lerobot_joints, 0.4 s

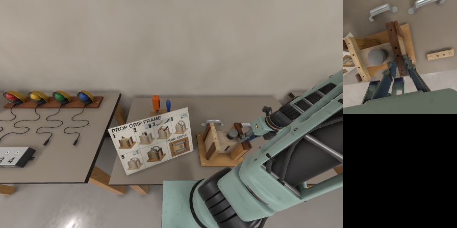R joints 61 18 12 129 11 34 -59, 302 -244 929, 13 11 -98, 2 -99 -11, 22. Torso joints 370. Base. Head 0 50. Camera -4 136 1501, 64 0 -77, 0 -100 0
{"j1.pos": 60.5, "j2.pos": 17.9, "j3.pos": 12.1, "j4.pos": 128.9, "j5.pos": 11.4, "j6.pos": 33.9, "j7.pos": -59.0, "grip.pos": 16, "t1.pos": 369.7, "forward.pos": 0.0, "left.pos": 0.0, "turn_left.pos": 0.0, "pan.pos": -0.1, "tilt.pos": 50.1}

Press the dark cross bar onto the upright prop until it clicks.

{"j1.pos": 61.0, "j2.pos": 17.7, "j3.pos": 12.3, "j4.pos": 128.4, "j5.pos": 11.8, "j6.pos": 35.5, "j7.pos": -59.5, "grip.pos": 0, "t1.pos": 369.7, "forward.pos": 0.0, "left.pos": -0.2, "turn_left.pos": 0.0, "pan.pos": -0.1, "tilt.pos": 50.1}
